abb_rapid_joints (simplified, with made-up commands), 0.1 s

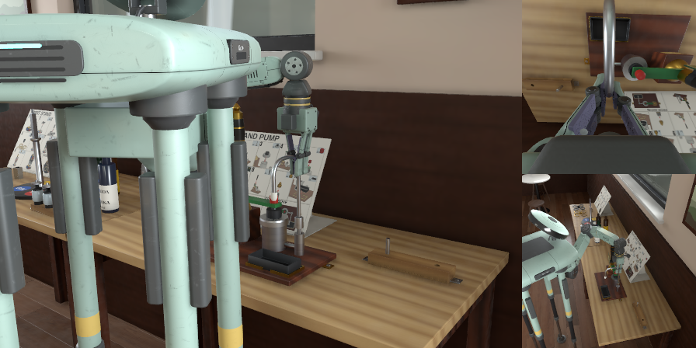R joints -31 113 66 119 58 98 -68, 524 -214 241, 0 0 -100, 45 89 0, 9. Torso joints 607. Base. Camera -743 -359 522, 96 18 -23, 18 -98 -2
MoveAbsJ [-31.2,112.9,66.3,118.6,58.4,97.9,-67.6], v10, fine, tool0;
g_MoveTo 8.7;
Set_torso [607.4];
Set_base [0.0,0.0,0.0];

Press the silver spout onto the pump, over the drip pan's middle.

MoveAbsJ [-31.1,112.9,66.4,118.6,58.4,97.9,-67.6], v20, fine, tool0;
g_MoveTo 0.5;
Set_base [0.1,0.2,0.0];
